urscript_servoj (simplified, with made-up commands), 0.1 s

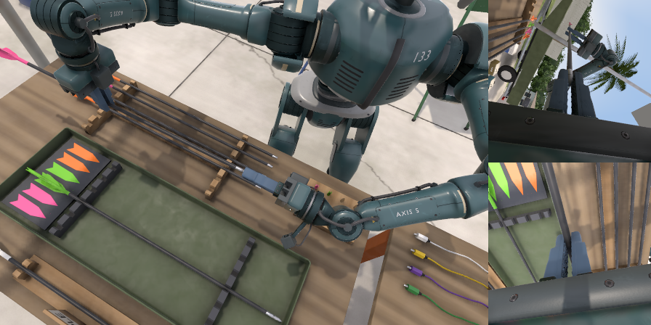R joints 111 99 -88 90 -93 113 -83, 292 -605 1019, 0 1 -100, -95 30 0, 7. L joints 92 0 -112 74 34 40 166, 404 -250 1022, -30 -95 0, 30 -9 95, 7. Torso joints 345. Base. Camera 664 -260 1517, -50 -1 -87, -17 98 9
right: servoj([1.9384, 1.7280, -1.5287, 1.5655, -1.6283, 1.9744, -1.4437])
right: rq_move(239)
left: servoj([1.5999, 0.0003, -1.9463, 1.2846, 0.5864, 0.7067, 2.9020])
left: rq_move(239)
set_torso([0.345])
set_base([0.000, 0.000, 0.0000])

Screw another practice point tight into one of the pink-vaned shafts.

right: servoj([1.9379, 1.7280, -1.5287, 1.5676, -1.6306, 1.9747, -1.4410])
right: rq_move(255)
left: servoj([1.5992, 0.0009, -1.9439, 1.2845, 0.5796, 0.7053, 2.8884])
left: rq_move(255)
set_base([0.000, 0.000, -0.0002])
